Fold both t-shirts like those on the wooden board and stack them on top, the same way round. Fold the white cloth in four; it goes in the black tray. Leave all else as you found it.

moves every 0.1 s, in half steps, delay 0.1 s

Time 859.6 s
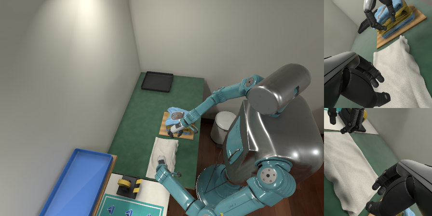C551 R508775401497600500401497487026t515526624i521567625m504567625e588731454 L486778350498600506520507402023t515472625i521434626m504434625e538721273

Re490522507 Le491520489
Re487528507 Le490524487
Re487532507 Le489526489
R500498500e484534507 Le487528487
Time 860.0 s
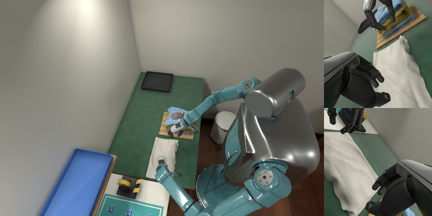C551 R508775401497600500401497487026t515526624i521567625m504567625e586736456 L486778350498600506520507402023t515472625i521434626m504434625e537725270

Re482534507 L500498500e487530487
Re482536507 Le486532489
Re480536506 Le484532490
Re477536506 L500500500e484532490
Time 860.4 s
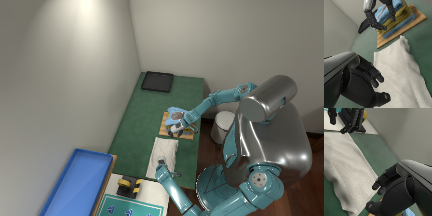C551 R509775401497600500401497487026t515526624i521567625m504567625e583743457 L486778350498600506520507402023t515472625i521434626m504434625e534732268

Re477534506 Le484530490
R499500499e479532504 Le486526494
R500502500e482528502 L500500500e487522496
Re484522502 L500502500e490520496
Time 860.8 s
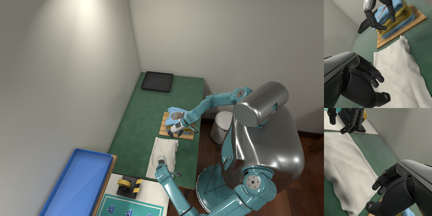C551 R508775401497600500401497487026t515526624i521567625m504567625e579750458 L486778350498600506520507402023t515472625i521434626m504434625e531738266

R500502500e487518501 Le491516497
Re492512500 L500502500
hold
hold
